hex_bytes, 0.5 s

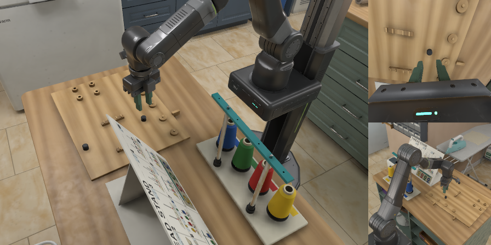R -104 672 736, 1 100 0, 70 -1 72, 31. Base. Camera 764, 3 72 70, 100 -4 0

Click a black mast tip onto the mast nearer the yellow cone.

8638048A78038067F4B84800800800
